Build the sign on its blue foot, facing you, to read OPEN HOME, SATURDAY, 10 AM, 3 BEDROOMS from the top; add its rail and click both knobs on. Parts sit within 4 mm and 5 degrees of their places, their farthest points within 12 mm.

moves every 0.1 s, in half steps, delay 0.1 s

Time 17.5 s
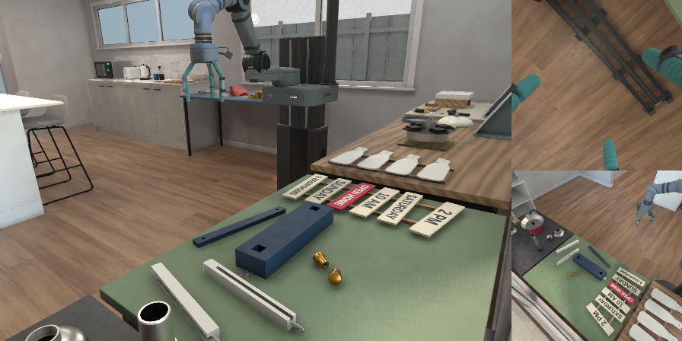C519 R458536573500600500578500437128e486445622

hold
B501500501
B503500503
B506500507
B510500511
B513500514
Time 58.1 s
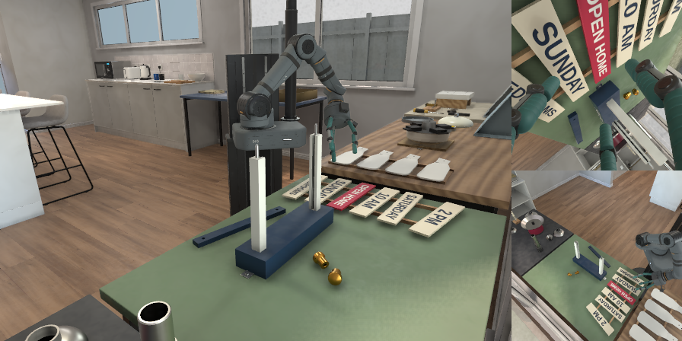C519 R579584556492568427595484475089e547491593

hold
hold
hold
R500500500
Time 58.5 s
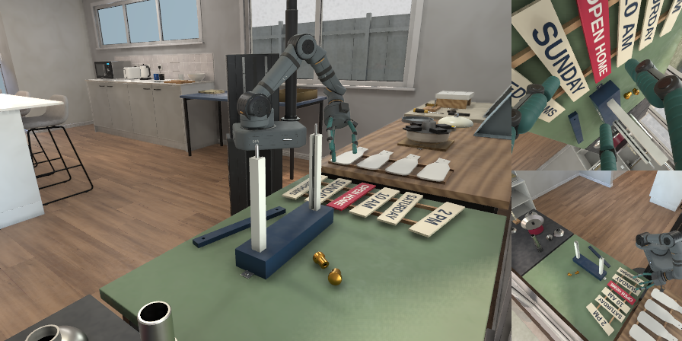C519 R579584556492568427595484475089e547491593

R493502499506502500500
R484506497513504498500
R473510495521506494500
R461512493526510493500
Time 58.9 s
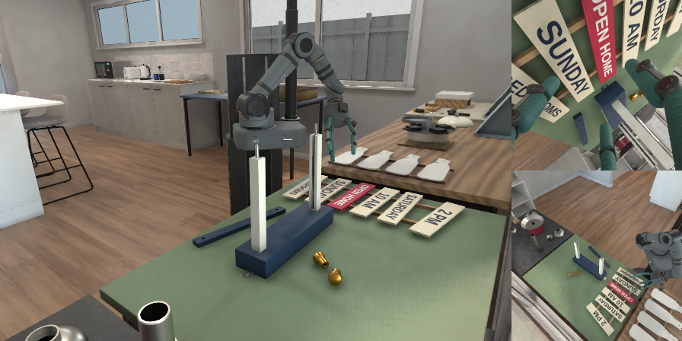C519 R577585555492572432595484472089e545490592

R453512494531512495500
R450512494535514496500
R446514496535514496500
R444516498536514494500
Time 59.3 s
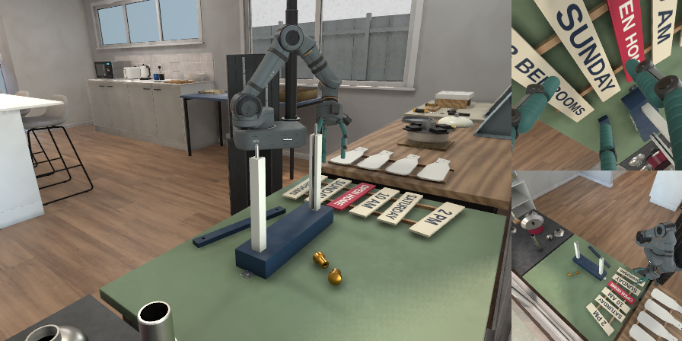C519 R566587554490587451591488460089e534484584

R448522500536514491500
R451528503535514490500
R452538504535514490500
R456544505535512490500
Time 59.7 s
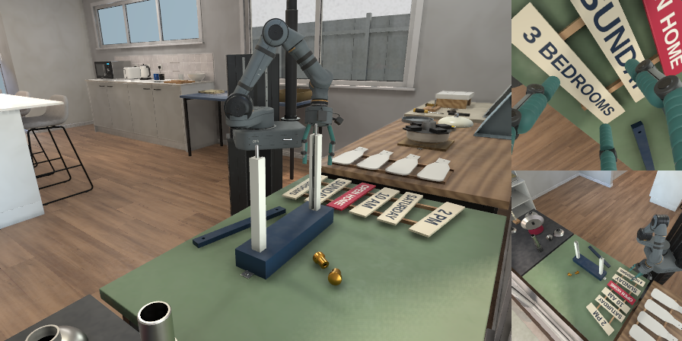C519 R555593555493597476586494449089e521479576

R462548505530512489500
R468546504526510491500
R478540505518508494500
R489532501511504496500
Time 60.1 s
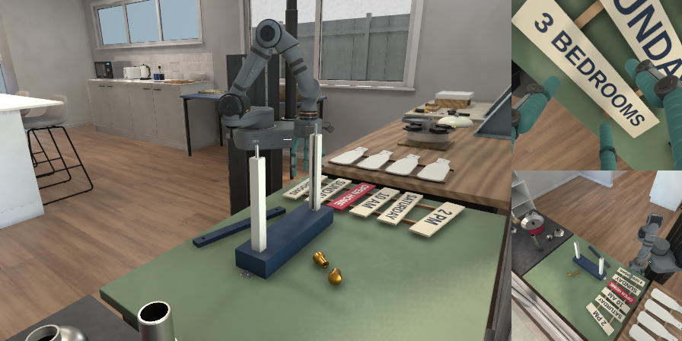C519 R547603555499600497581499441089e517480569

R496518502504502498500
hold
R499500502
hold
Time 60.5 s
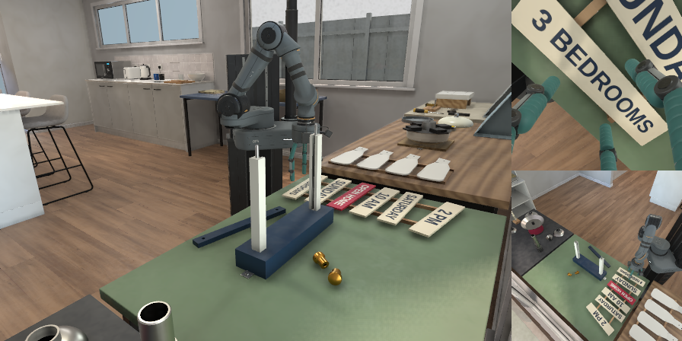C519 R547606556500600500580500440089e518482567

R500502500
R496512502
R493524505
R495528503503500500500
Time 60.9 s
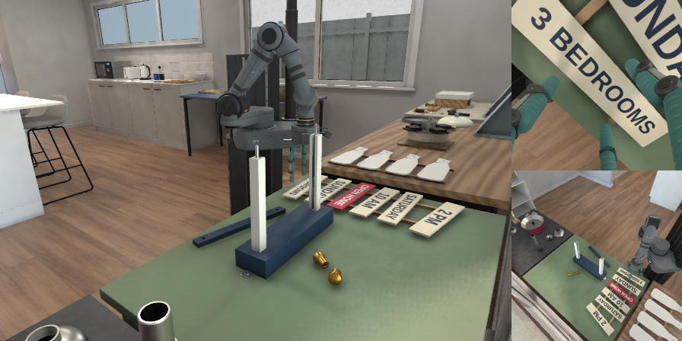C519 R546608556500600500580500440089e519483567

R496526502
R498522499
R500520500500500500460
R502514501498500499460
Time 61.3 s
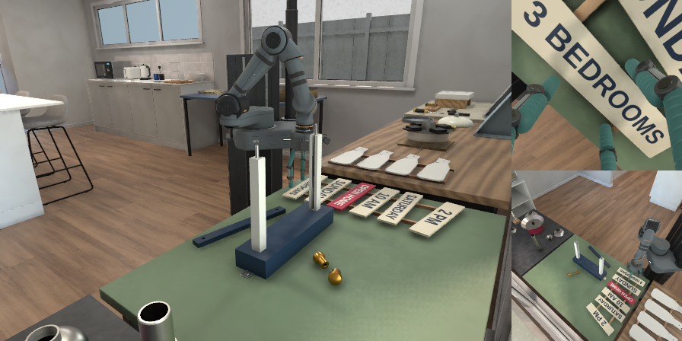C519 R545613556500600501580501440089e522486565

R500506500498500499460
R501502498500500500460
R501500498500500500490
R501500498500500500490
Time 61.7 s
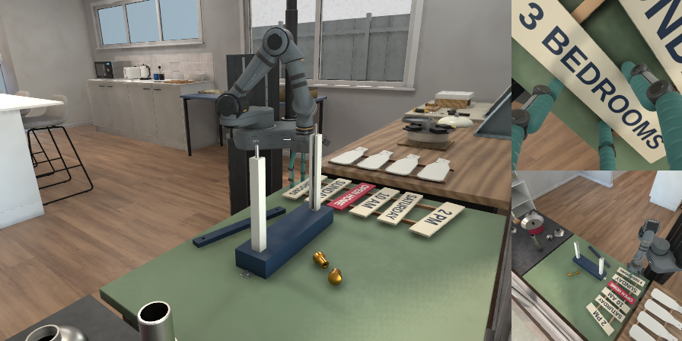C519 R546615556500600501580500440079e523487565

R500500500500500500490
hold
hold
R500490500
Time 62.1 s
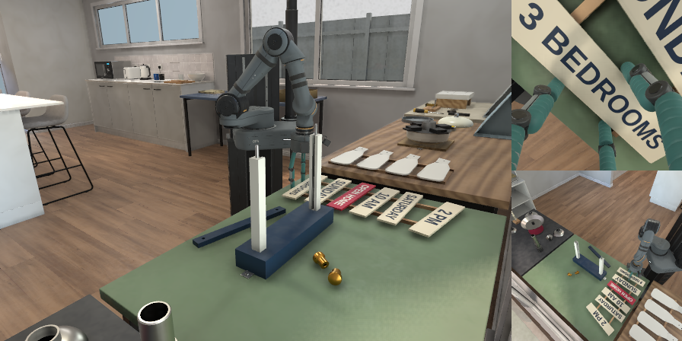C519 R546615556500600500580500440078e523487565

R500480500
R500470500
R499464502
R500470500
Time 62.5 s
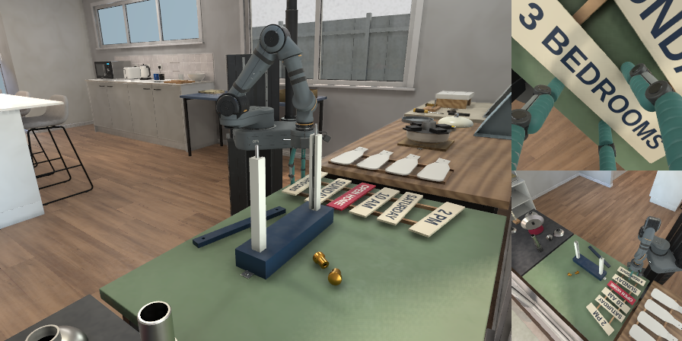C519 R546610556501600500580500440078e521485566

R500480500
R501490498
hold
hold
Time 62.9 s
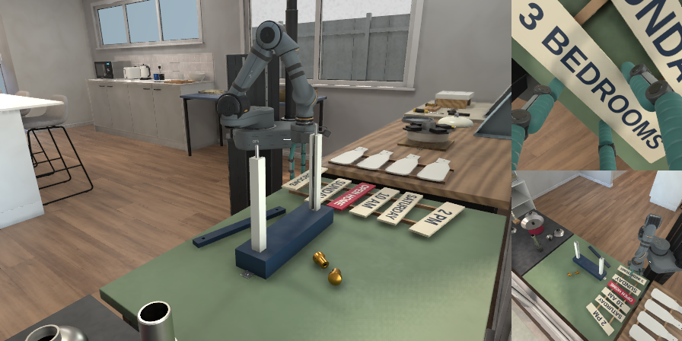C519 R545606556500600500580500440078e517482567

hold
R500484494500500497500
R497468485498500493500
R493452468497502485500
R491440455495502478500
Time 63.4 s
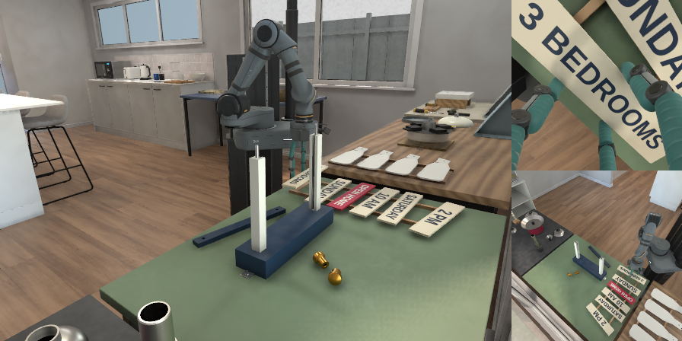C519 R545603555503600500580498440078e514480567

R485430443493500471500
R480424436490500468500
R479420435487502468500
R475418437486502470500
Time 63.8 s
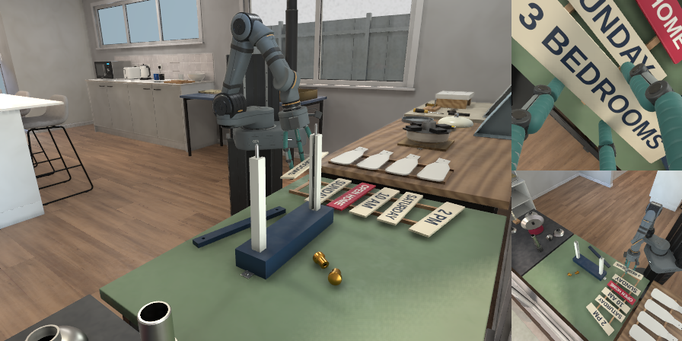C519 R542588543523597495577479440078e494474572

R472418440483502470500
R469418440482502472500
R468420439481502473500
R469422435481502473500
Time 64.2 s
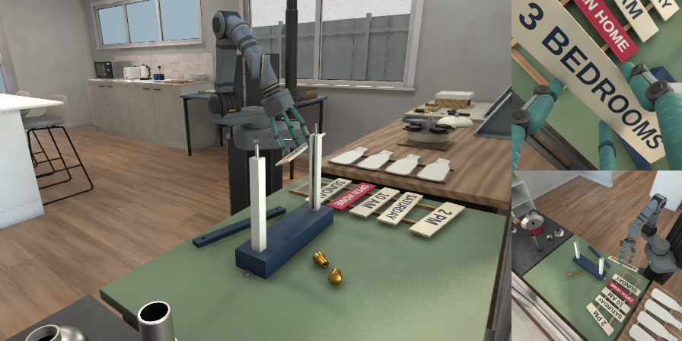C519 R536570530544588483569455443078e478471582

R471428429478502473500
R471432423477504475500
R473438417474506475500
R477444413474506475500
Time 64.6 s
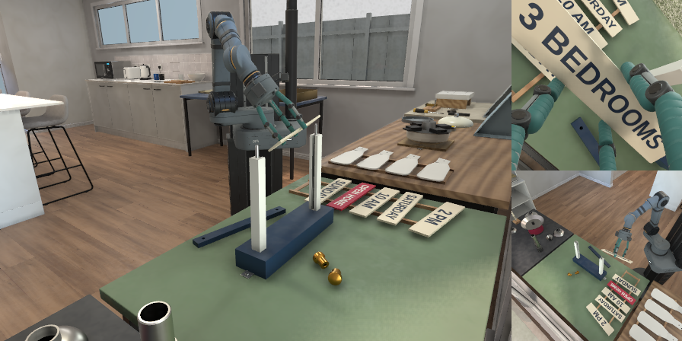C519 R530554515559575470557435450078e472471587

R481452408474506475500
R483458402474506475500
R484464398471506475500
R486468396471506475500e486532439
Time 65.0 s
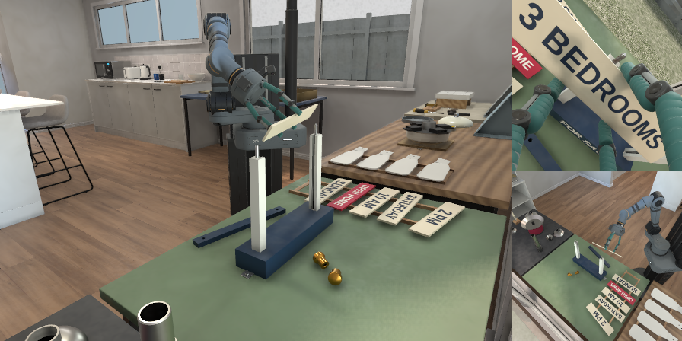C519 R525543496570556455541417462078e469473580

R487474397472508477500e487542432
R492478401475508477500
R494486411477506478500
R496496424480504483500
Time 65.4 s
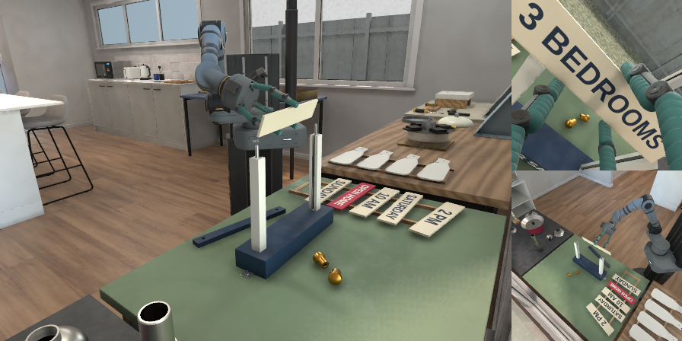C519 R522537474576532443524405478078e467481565

R498504446485504487500
R501508467491504492500
R503508487
hold
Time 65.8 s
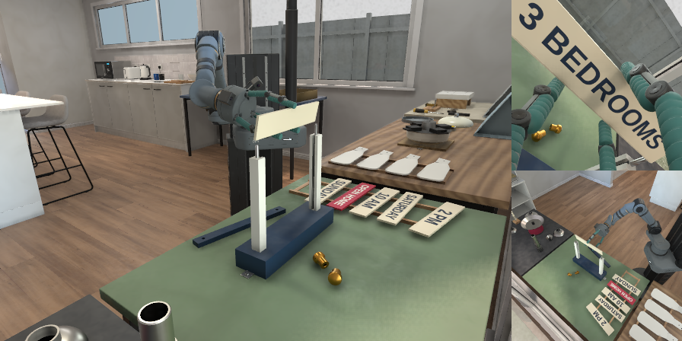C519 R520537461576518438514402489078e466489554

hold
hold
hold
hold
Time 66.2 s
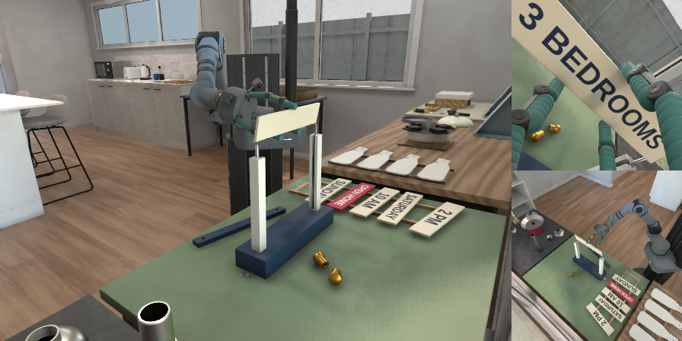C519 R521537460576518438514402489078e466490554

R500500500498498499500
R501502498498496496500
R500508497
R501516498
R502530501
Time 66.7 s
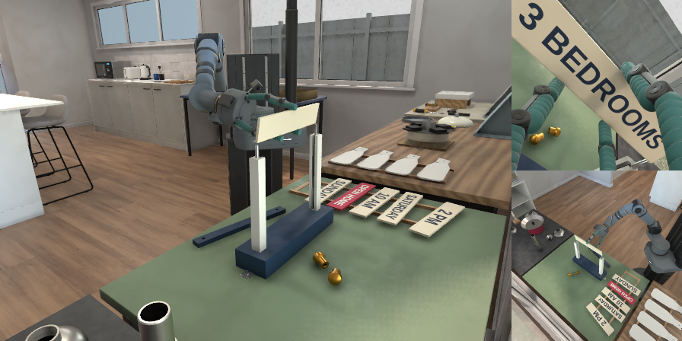C519 R521538460578516439512401490078e465491552

R502546501
R501540498
R501522498500498500500
R505508497
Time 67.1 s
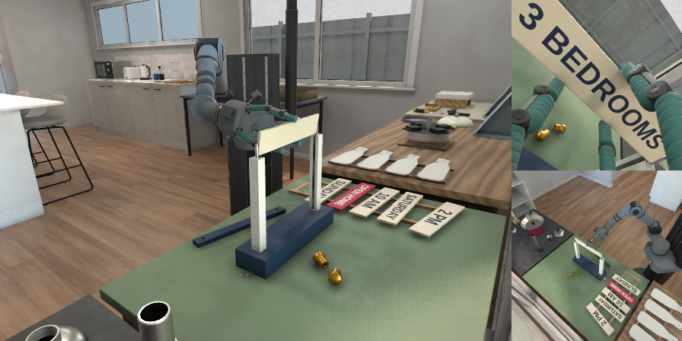C519 R521546460578516439512401490078e465495549

R510510495500500500500
R507514495492500494500
R502512501486500486500
R496518505487500484500
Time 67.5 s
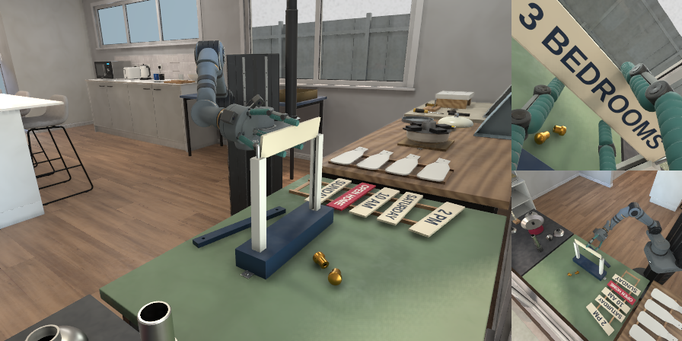C519 R522548459578513439510401492078e466498547

R496524505490500487500
R497532503
R499540502
R499554502500500500500
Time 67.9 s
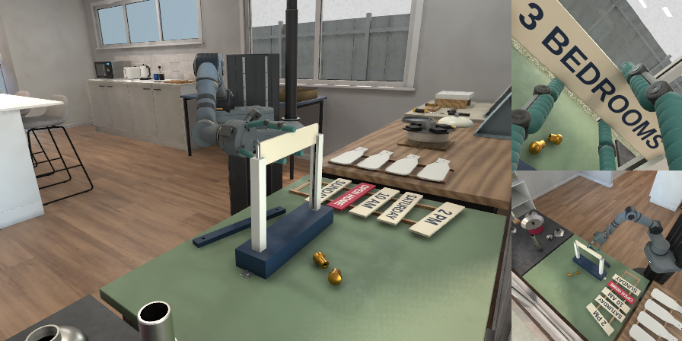C519 R522553460579501438500400500078e465507543

R499566502
R500570500
R502570501
R502570501
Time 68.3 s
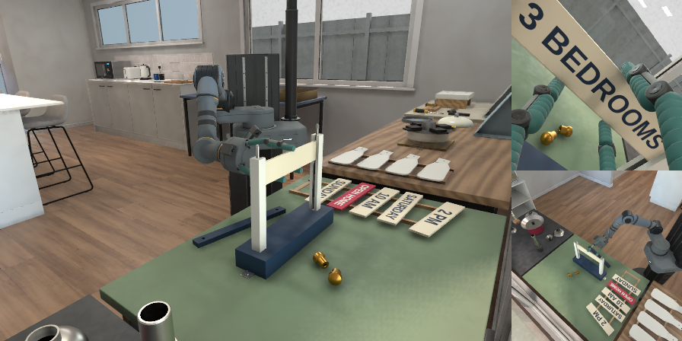C519 R522566460578500438500400500078e465517538

R502572501500500500500
R502572501e499566489
R502572501
R502566501
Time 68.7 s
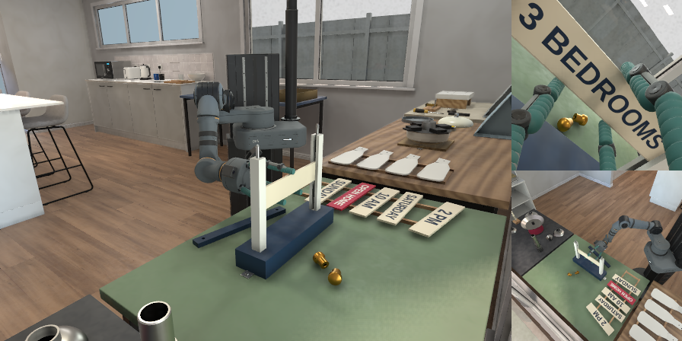C519 R522581459578500438500400500078e465530534

R502562501
R502550501
R502532501500498500510
R503516503500498500508
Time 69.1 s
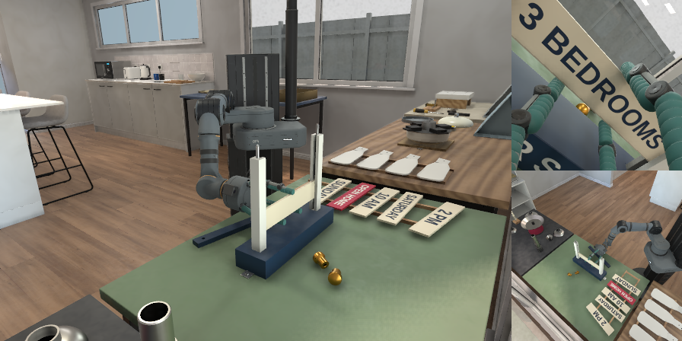C519 R522594459578500438500400500078e465542532

hold
R500498500
hold
R498500499503502505500
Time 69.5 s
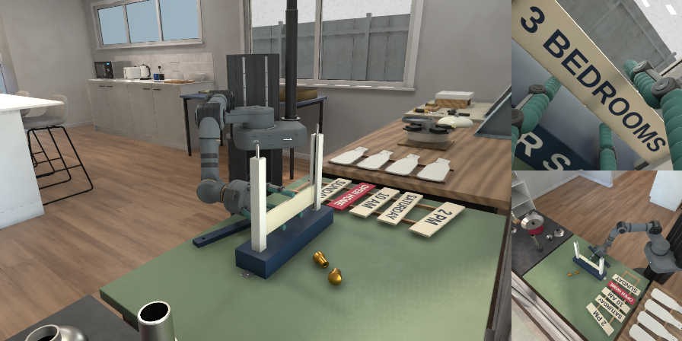C519 R522596460579499439500400500086e465544531

R501500498508502509500
R503500500513500516500
R503500497516500521500
R501500496521500525500
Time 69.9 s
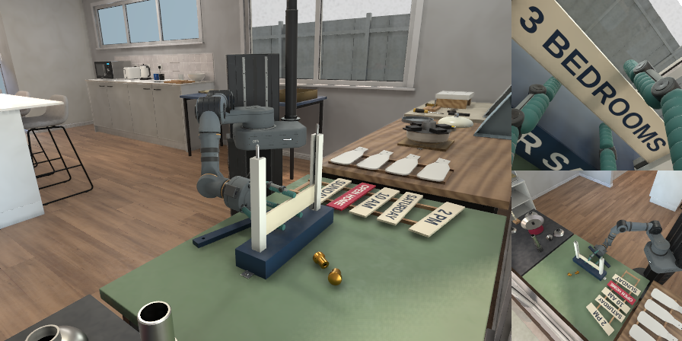C519 R522596460578508438506400495086e465538531

R503500497522500527500
R504502498522500529500
R504504498522500529500
R505502497522500529500
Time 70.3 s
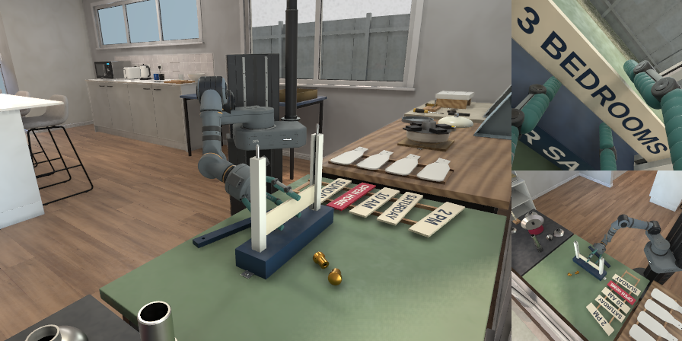C519 R523597459574532441525405480086e468522531

R503502497522500529500
R503502497521500528500
R503504497519500524500
R501502498513500519500
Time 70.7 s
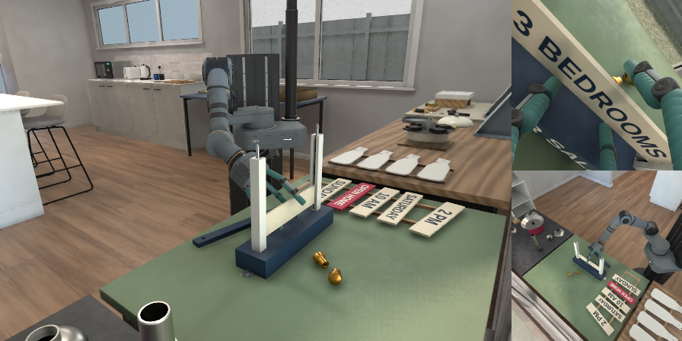C519 R524597459565556449544417465086e474508531

R497502500510500513500
R493500505
R488500508
hold
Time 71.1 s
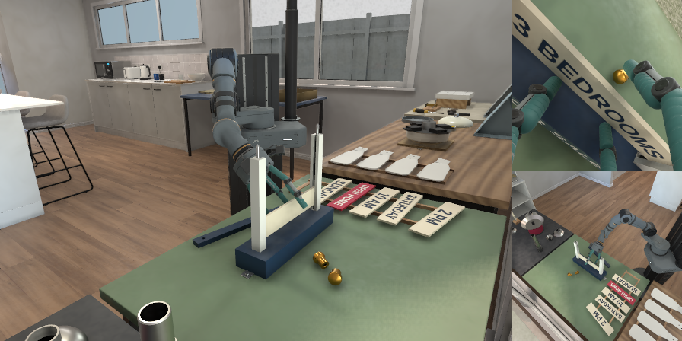C519 R523598459559567454552425458086e477503530

R497500503500500500500
hold
hold
R492486506
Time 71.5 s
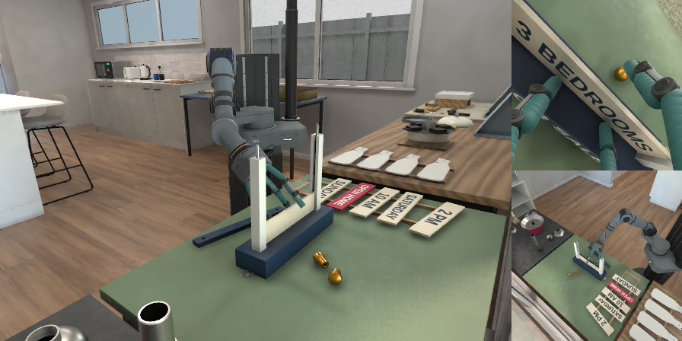C519 R522598460559567454552425458086e476503530

R483472514
R472458521
R467450524
R465448526
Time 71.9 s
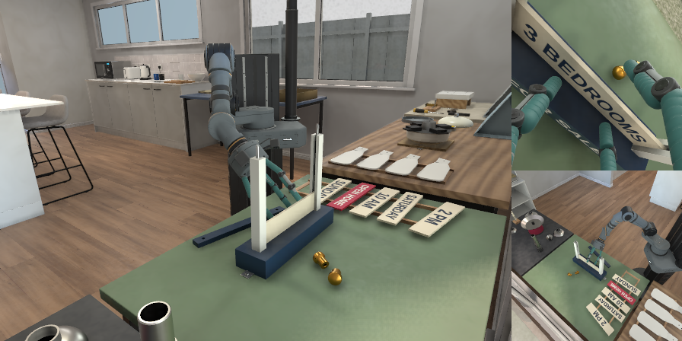C519 R519592462558567454552425459086e474498534

R468450528
R475458526
R482466524503500503500
R495476537509498505500
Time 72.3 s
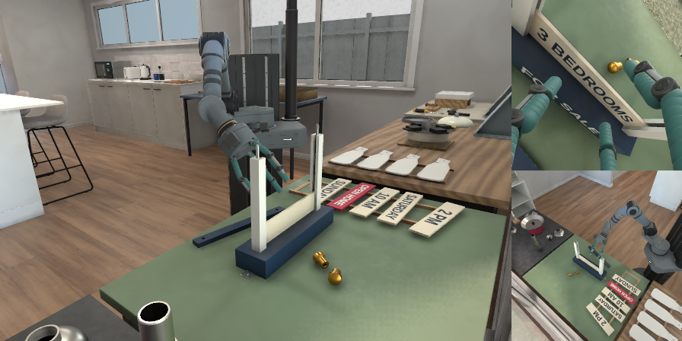C519 R512582468558567453552425459086e470490543

R509480557514498509503
R524480577520498514500
R535482592524496518500
R545486596526496519500
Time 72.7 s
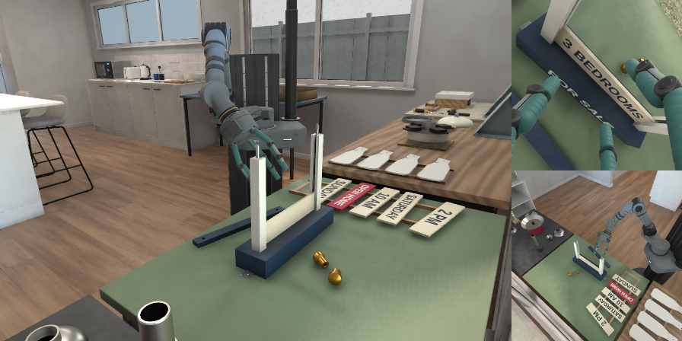C519 R513577480554574460557433452089e473481552

R552490594527496520500
R563494587527496520500
R575500576524498521500
R586506562522498521500
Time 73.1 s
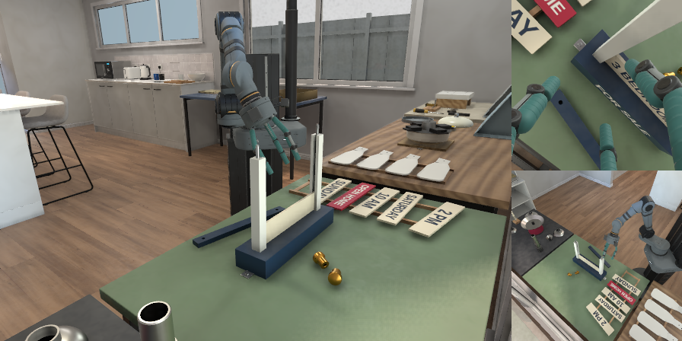C519 R524574500544587476566451443089e483474562

R594512550520500520500
R598520536517500517500
R600524524513500516500
R601530517511502515500
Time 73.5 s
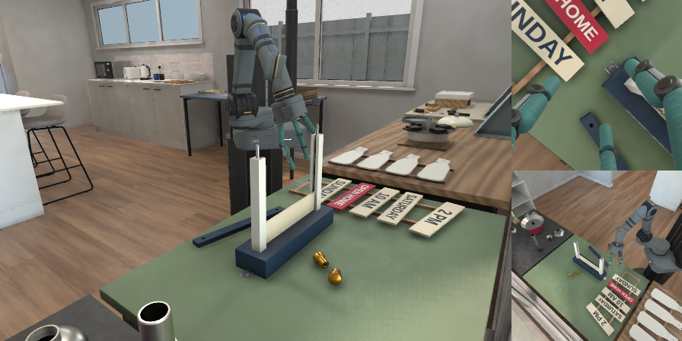C519 R543576510531595489572470437089e498472561

R599536513508504515500
R597540512506504515500e595524462
R596542510504502514500e596528466
R593546511502502513500
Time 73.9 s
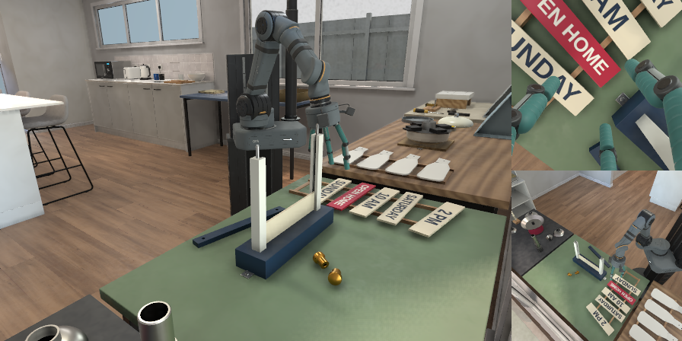C519 R564584513519598496573483434089e519476552

R594550509502504513500
R592552509502504513500
R584552508502504513500
R574550508502504510500
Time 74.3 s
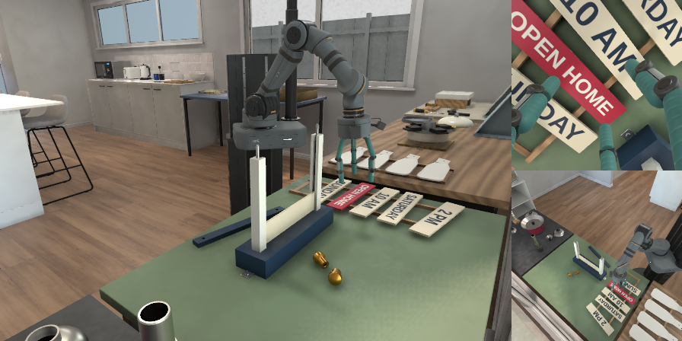C519 R584595515508600499573493432089e543485546

R563548506501502508500
R541538504
R523528501499500502500
R508512499
